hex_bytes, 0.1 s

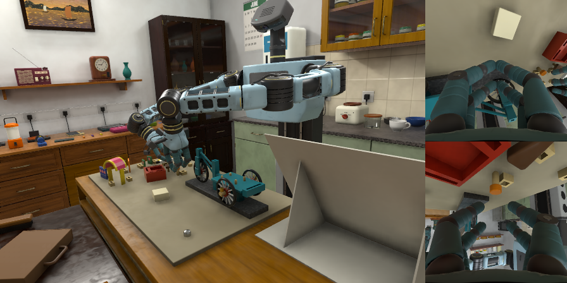R -174 309 1080, 73 62 -30, 38 0 92, 33, tips 18 -25 131, 19 25 131, -19 25 131, -19 -25 131. L -129 277 856, -2 95 31, -58 -26 77, 0, tips 19 6 130, 19 -7 130, -19 -6 130, -19 7 130. Base. Camera 404, -1 23 97, 100 6 0

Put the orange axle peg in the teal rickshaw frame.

8107FD829800800800B41800800800800800800800800800800800800800800800800800800FFF800800800800800800800800800800800800800800800
